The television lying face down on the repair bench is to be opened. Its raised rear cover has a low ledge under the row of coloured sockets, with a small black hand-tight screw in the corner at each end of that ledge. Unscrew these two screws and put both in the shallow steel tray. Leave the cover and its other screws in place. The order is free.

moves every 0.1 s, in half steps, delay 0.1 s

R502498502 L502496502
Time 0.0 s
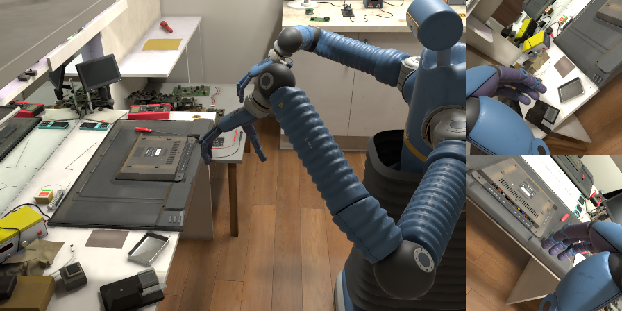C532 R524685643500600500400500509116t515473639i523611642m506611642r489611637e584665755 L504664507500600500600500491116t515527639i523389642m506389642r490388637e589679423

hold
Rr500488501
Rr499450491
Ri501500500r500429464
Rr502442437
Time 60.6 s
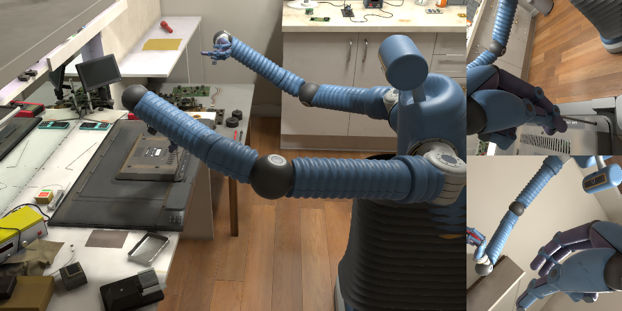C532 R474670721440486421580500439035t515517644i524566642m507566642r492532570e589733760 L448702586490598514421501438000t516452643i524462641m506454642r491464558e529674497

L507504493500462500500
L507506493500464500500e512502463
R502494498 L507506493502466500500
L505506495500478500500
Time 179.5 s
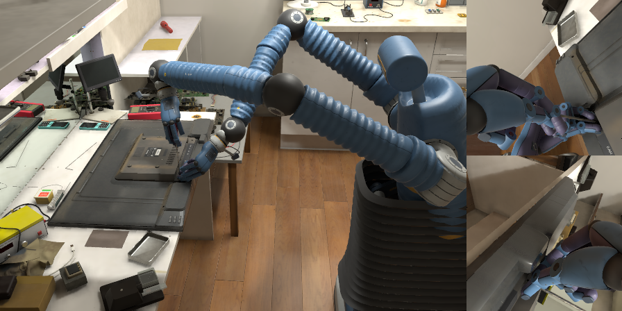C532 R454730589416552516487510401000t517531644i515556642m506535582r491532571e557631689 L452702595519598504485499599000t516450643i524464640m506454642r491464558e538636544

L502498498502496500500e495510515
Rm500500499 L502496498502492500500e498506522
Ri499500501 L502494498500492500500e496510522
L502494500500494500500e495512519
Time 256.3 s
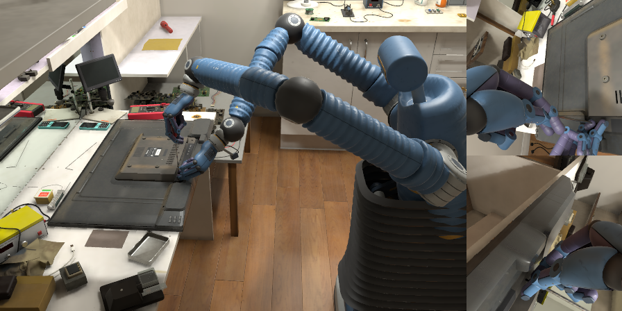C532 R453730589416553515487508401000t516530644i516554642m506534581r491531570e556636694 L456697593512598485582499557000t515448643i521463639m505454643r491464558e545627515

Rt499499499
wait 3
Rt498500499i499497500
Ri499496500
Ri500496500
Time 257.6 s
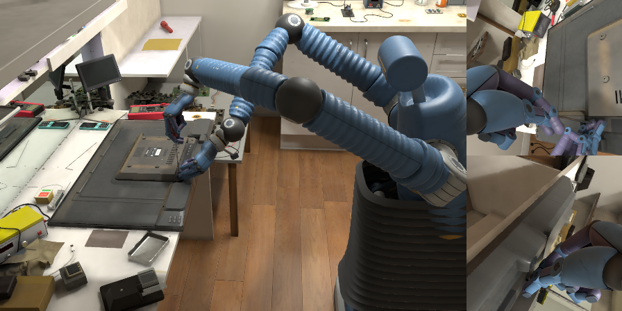C532 R453730589416553515487508401000t516534644i515550642m506535579r491532566e556636695 L456697593512598485582499557000t515448643i521463639m505454643r491464558e545627515

Rm501500496
Rt500507499r500501497
hold
Rm500500496r500501498
Rr500501498
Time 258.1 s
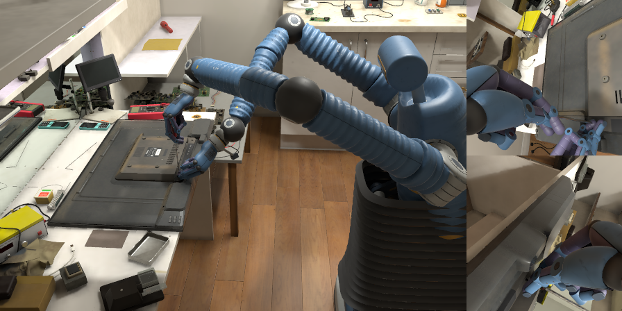C532 R453730589416553515487508401000t516534644i515550642m506535578r491534560e556636695 L456697593512598485582499557000t515448642i521464638m505454642r491464558e545628515

hold
R502502500
hold
R502502500
hold
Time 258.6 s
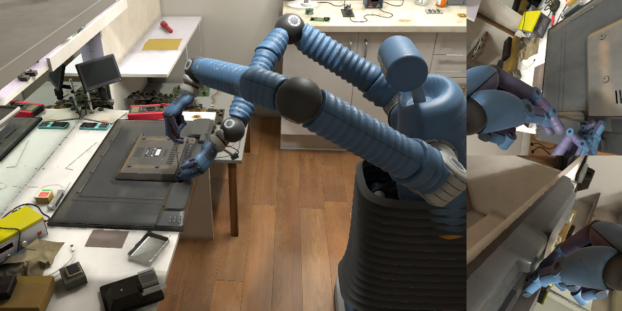C532 R454730589416553515487508401000t516534644i515551642m506535578r491534559e556636695 L456697593512598485582499557000t515448642i521464638m505454642r491464558e545628515

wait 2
R500498498
R500496500
R502496500
R502496500
R502496500
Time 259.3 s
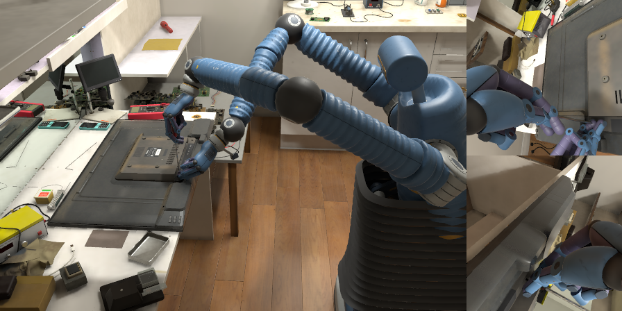C532 R453730589416553515487508401000t516534644i515550642m506535578r491534559e556636695 L456697593512598485582499557000t515448642i521464638m505454642r491464558e545628515

R502494500
hold
R502496500 Lt510477492
R502496500t499507499i501495498m500500496
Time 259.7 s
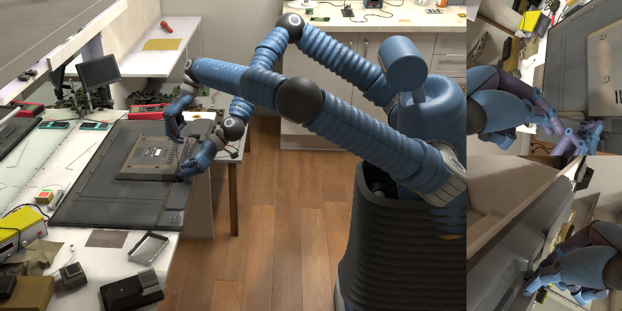C532 R453729589416553515487508401000t516536643i516549641m506535577r491534559e556635695 L456697593512598485582499557000t515448643i521464638m505454642r491464558e545628515

hold
hold
Rm500500496
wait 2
Rt499505500i500496499r500500501
Rt499498501i500501500m501499500r500499505
Rt499491501i500507501m500499504r500497508
Rt499489501i500509501m500499504r500497509
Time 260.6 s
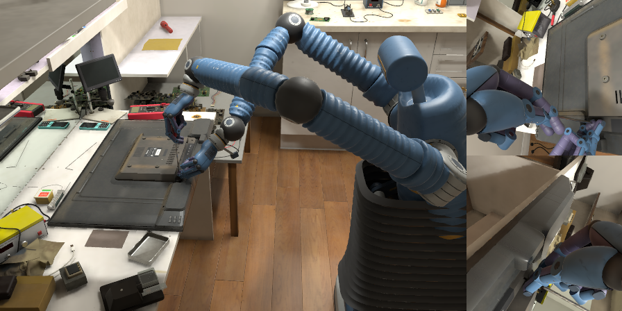C532 R454729589416553515487508401000t517534644i516551642m506534578r491533565e556635695 L456697593512598485582499557000t515448643i521464638m505454642r491464558e545627515

Ri499508500r500499506
Rt498495500i499503500
hold
hold
R502494500
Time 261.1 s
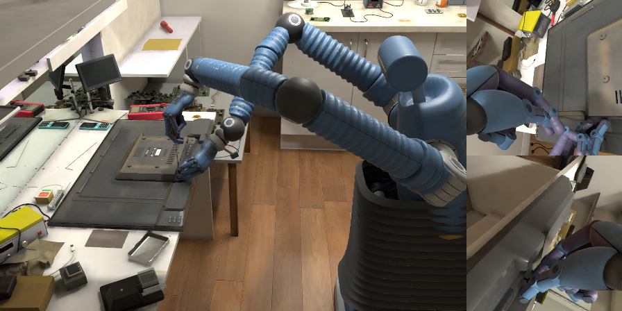C532 R453729589416553515487508401005t516526645i515559642m506533580r491532571e556635695 L456697593512598485582499557000t515448643i521464638m505454642r491464558e545627515

R504490501
R512488500t499498499m500501501
R523488498m500501502
R523490498
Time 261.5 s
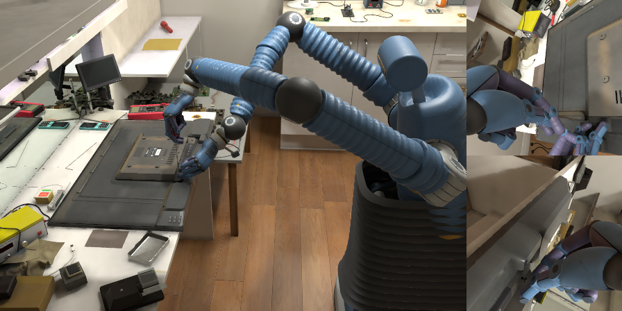C532 R456728589416553515487508401004t516528644i515559642m506533580r491532571e557634695 L456697593512598485582499557000t515448643i521464638m505454642r491464558e545627515

R512492500
hold
hold
hold
Rt499497499 L502506500
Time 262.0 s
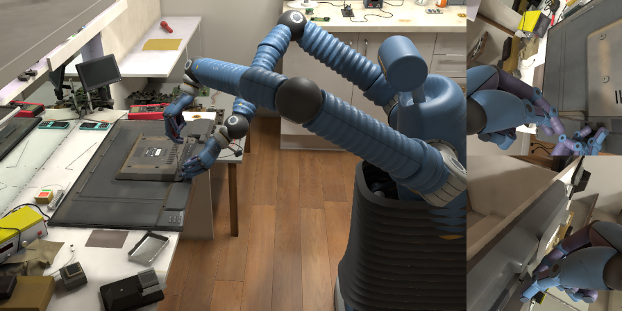C532 R457727589416553515487508401003t517528644i515559642m506533580r491532571e558633696 L456697593512598485582499557000t515448643i521464638m505454642r491464558e545628515

L502516502
L500514502
hold
L502496500t511477492
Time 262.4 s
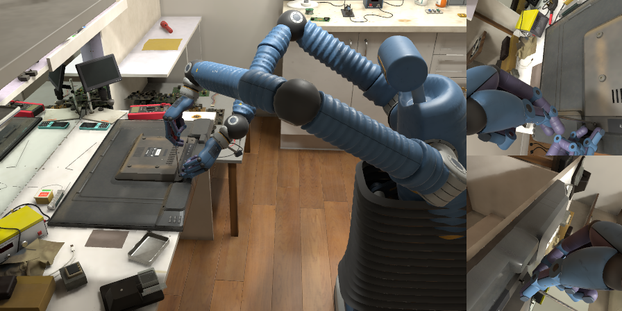C532 R457727589416553515487508401002t517529644i515559642m506533580r491532571e558633696 L456700593512598485582499557000t515448643i521464638m505454642r491464558e544629515

hold
hold
hold
L507500497504500503500
L513500494505500505500e500502488
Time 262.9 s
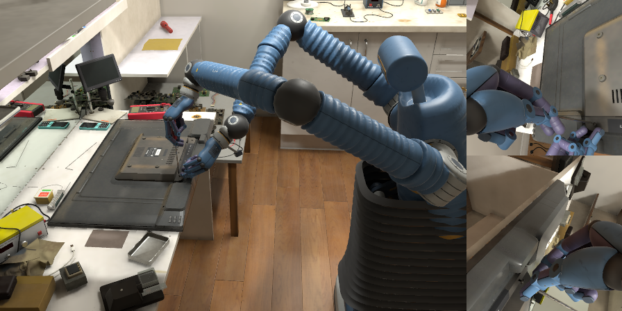C532 R457727589416553515487508401002t517529644i515559642m506533580r491532571e558633695 L456700593512598485582499557000t515448643i521463639m505454643r491464558e544629514

L511498494e501502492
L506496499e495506503
R502498500 Le493510507
hold
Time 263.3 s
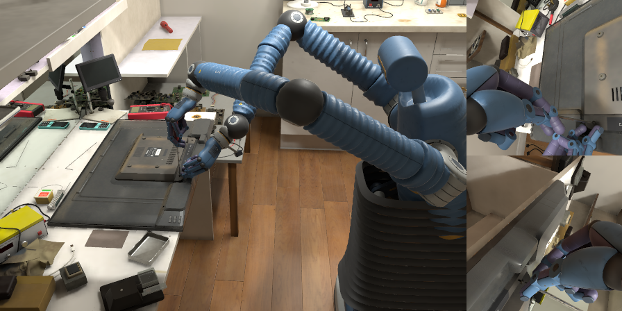C532 R457727589416553515487508401002t517529644i515559642m506533580r491532571e558633696 L457701592510599487582499557000t515448643i521463639m505454643r491464558e545628513

hold
hold
L502496500
L502500500502500500500
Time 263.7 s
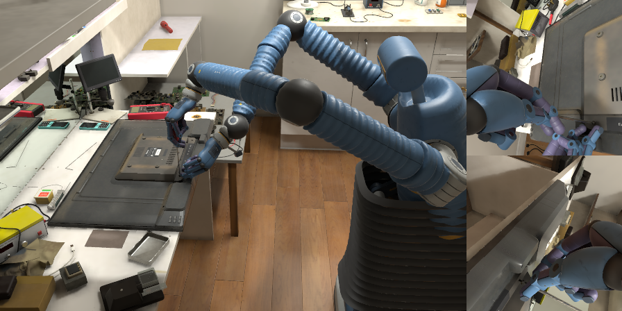C532 R457727589416553515487508401002t517529644i515559642m506533580r491532571e558633695 L457701592510599487582499557000t515448643i521463639m505454643r491464558e545628513

hold
L502500500500502500500
L502500498500512500500t511481493i497509496
Rm500501502 L505498497500524500500t511489496i498506498m500520488
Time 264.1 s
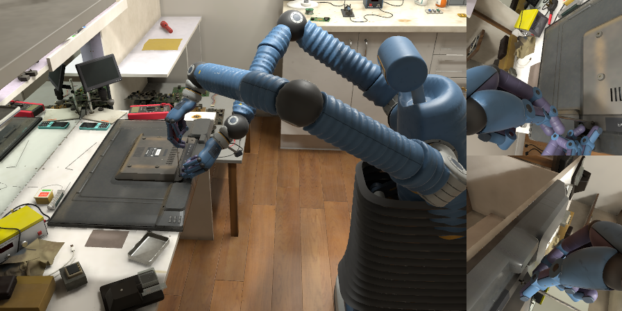C532 R457727589416553515487508401002t517529644i515559642m506533580r491532571e558633695 L457702592509599487583499555000t515448643i521463639m505454643r491464558e545628511

L507498493500536500500t511485495i498507497m500521487
L507500493500544500500e501512456
L508500491500554500500t511481494i497508497m499522487e503516444
L508500489500566500500t510477492i496509496m499523486e504526430
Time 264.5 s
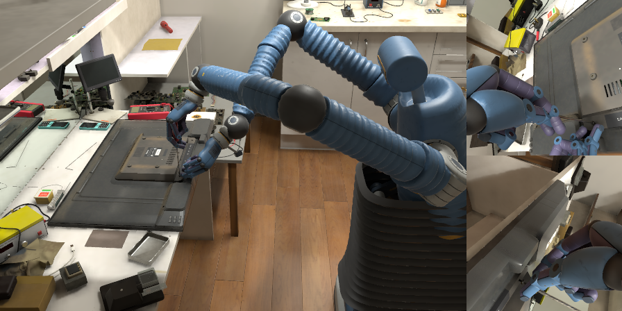C532 R457727589416553515487508401002t517529644i515559642m506534581r491532571e558633696 L458701591506599485595499531000t516448643i522464638m505455642r491464558e547629502

Rt499496498 L506502487502578498500t509481493i496508496m499521487e504542414
L505502485502588498500t509480493i496509496m499522487e504554403
L501502482502594498500t510478492i496510495m499523486e500568405
L499502482502596498500t512478492i497511495m500522487e496576412
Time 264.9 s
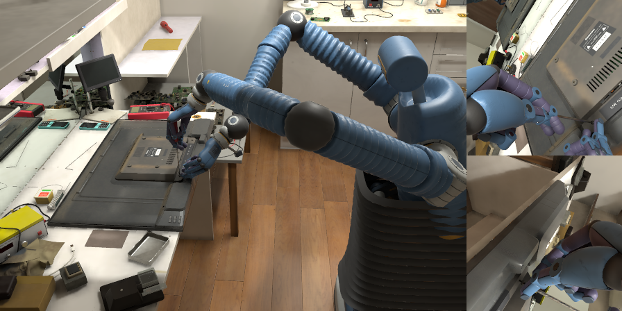C532 R457727589416553515487508401000t517531644i515559642m506534581r491532571e558633696 L458702588496599483597499475000t515447643i521463639m505454642r491464558e549637483

Rt498493499 L495502483502592498500t510479492i496510495e489584429
L494502487502588498500e482586448
L490502488502586498500
L488502490500584498500
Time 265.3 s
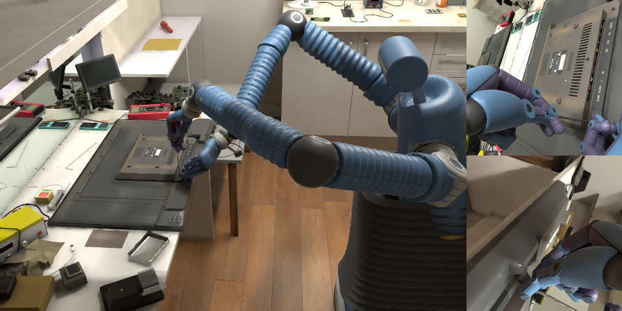C532 R457727589416553515487508401002t517530644i515559642m506534581r491532571e558633696 L456702585487599489562499422000t514447642i520463638m504455641r491464558e547653471

L485502491500584498500e464592500
L485502495500588500500e458580523
Rm500501500 L484502497500590500500e455570541
L482502501498592500500e451566563
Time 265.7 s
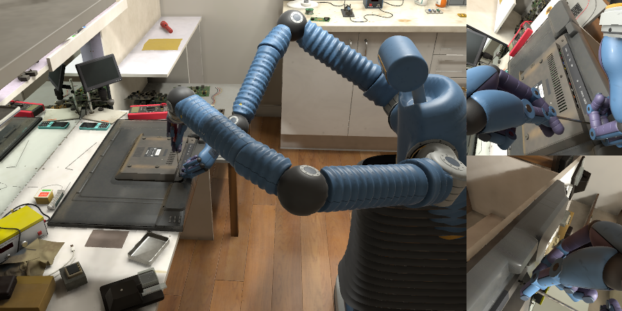C532 R457727589416553515487508401002t517530644i515559642m506534581r491532571e558633696 L453702583483599498506499400000t513447642i520463638m504455641r491464558e541668473

L481502503498594500500e450552579
L485502508500596500500e445540600
L484502512500596502500t513478492i498511495m501520488e449528613
L485500516498596502500e457516625
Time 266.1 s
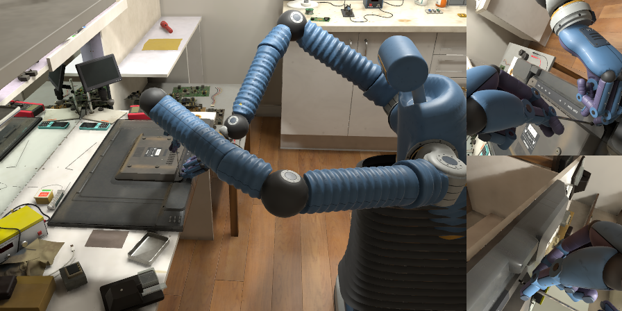C532 R457727589416553515487508401002t517530644i515559642m506534581r491532571e558633696 L449702584486599509443500418000t513447642i520463638m504455641r491464558e531675490

L491500515498578500500e467508610
L498500510498542500500
L502500502498514500500
R502494498
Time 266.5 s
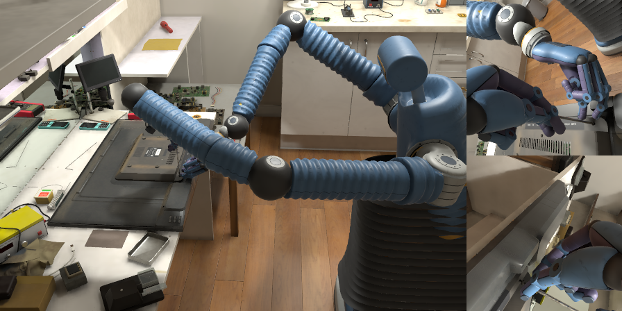C532 R457727589416553515487508401002t517530644i515559642m506534581r491532571e558633695 L447702586491599514413499450000t516447642i522463639m504455641r491464558e527675502

hold
L504500501498496500500
R502496502 L509502497498462500500
L515502492500422500500e525504411
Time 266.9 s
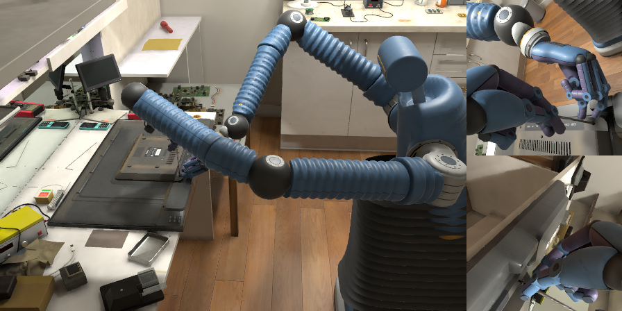C532 R457727589416553515487508401002t517530644i515559642m506534581r491532571e558633695 L448702586490599514415499447000t516447642i522463639m504455641r491464558e528675499

L520502487500400500500e539498387
R502496498 L522502489502394500500e544486392
L523502498502394498500e545476410
R500496502 L522502502502396498500e546458429
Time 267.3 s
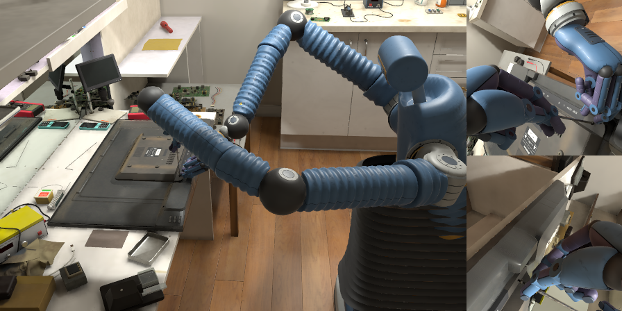C532 R457727589416553515487508401002t517530644i515559642m506534581r491532571e558633696 L451702584483599504468498405000t516447642i522463639m505455642r491464558e537671477

L521502506500402498500e540444456
L521502508500408500500e535438475
L519502509500412500500e529432495
L516502513500414500500e524422516
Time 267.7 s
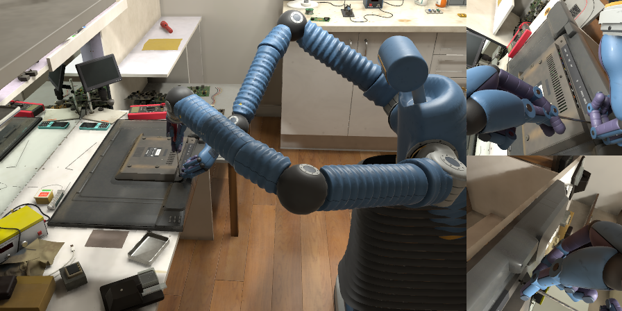C532 R457727589416553515487508401002t517530644i515559642m506534581r491532571e558633696 L454702584485599493535499406000t516447642i522463639m505455642r491464558e546657470

L514502514500414498500e519420534
L513502516500412498500e512422551
L512502516500410500500e503430567
R502496500 L509502520498406500500e496434586
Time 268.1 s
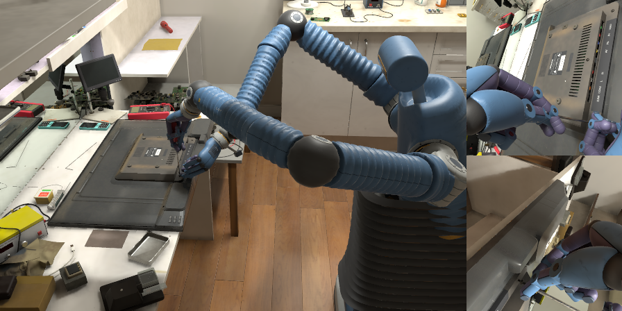C532 R457727589416553515487508401002t517530644i515559642m506534581r491532571e558633696 L457702586491599487582500443000t515447642i522463639m505455642r491464558e550640478

L505502521498400498500e489440606
L502502523500394498500e484448623
L498502522500392500500e478464630
L494502521498392500500e473482635
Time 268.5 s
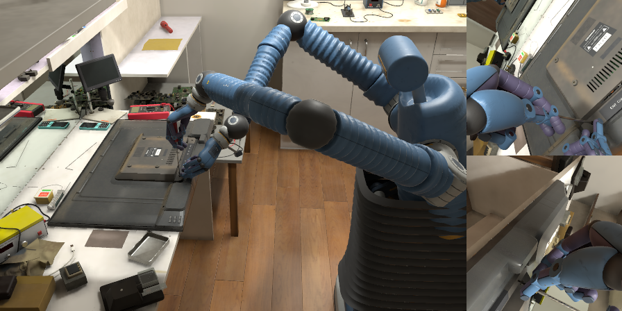C532 R457727589416553515487508401002t517530644i515559642m506534581r491532571e558633695 L458702590502599485599499510000t515447642i522463639m505455642r491464558e549628500

L491502519498390498500e469500635
L487502516500390498500e467516628
L486502514500392498500e464532620
L484502510498392498500e462546609
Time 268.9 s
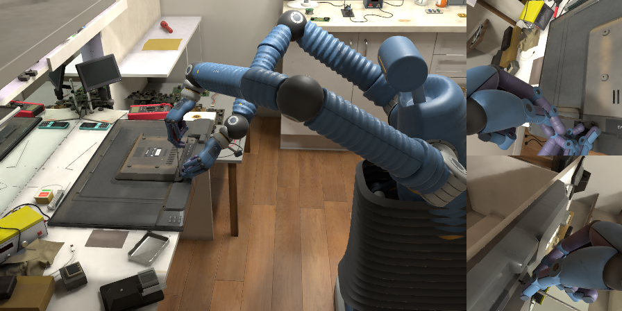C532 R457727589416553515487508401002t517530644i515559642m506534581r491532571e558633695 L456701593512599492564498577000t516447642i522463639m505455642r491464558e544628524

L483502505498392498500e459560599
L485502504498412500500e465558575
L490500500500452500500e476542547
L494500501500484500500
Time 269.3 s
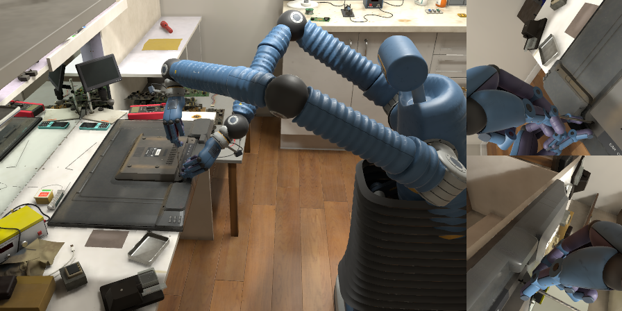C532 R457727589416553515487508401002t517530644i515559642m506534581r491532571e558633695 L452702595516599501504499600000t516447642i522463639m505455642r491464558e538636537

L496500499
L498498500
L498496500
hold
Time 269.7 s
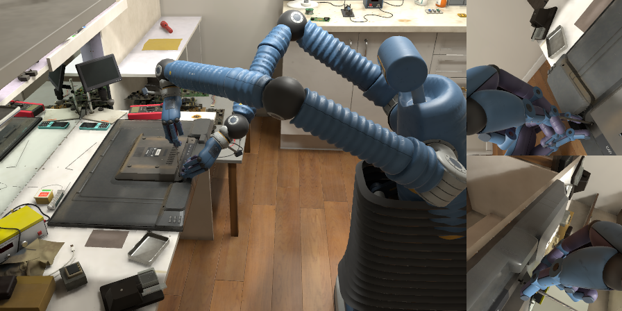C532 R457727589416553515487508401002t517530644i515559642m506534581r491532571e558633695 L452701595517599501501499600000t515447642i522463639m504455642r491464558e538637538

L502494502
hold
L502492500
hold
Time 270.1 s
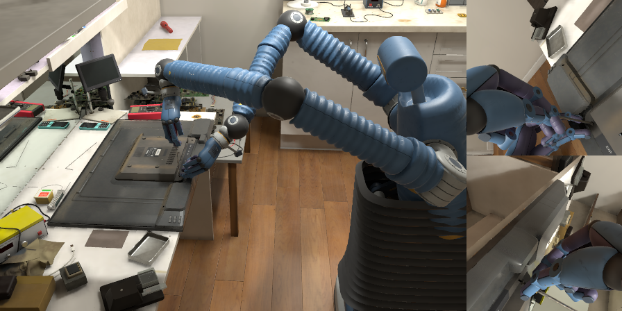C532 R457727589416553515487508401002t517530644i515559642m506534581r491532571e558633695 L451701595517599501501499600000t515447642i522463639m504455642r491464558e538637539

hold
Lt510478492i496510495m500520489
hold
hold
